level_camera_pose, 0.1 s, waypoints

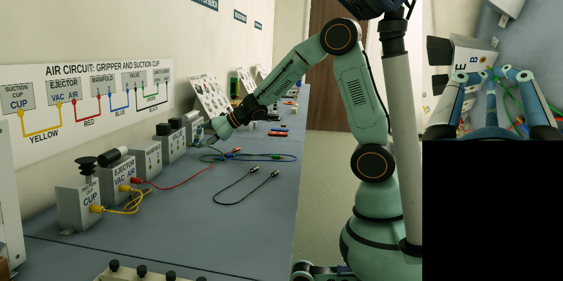R -50 324 1182, -81 57 16, 51 81 -28, 6, tips 0 -7 142, 12 4 144, -13 3 144. Base. Camera 371, 0 26 97, 100 0 0
R487581545419557516551581472006t500500500i500500500m500500500 B500500500

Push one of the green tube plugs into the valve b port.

R487581546419557516551581472012t500514491i473487479m528488480 B499500500
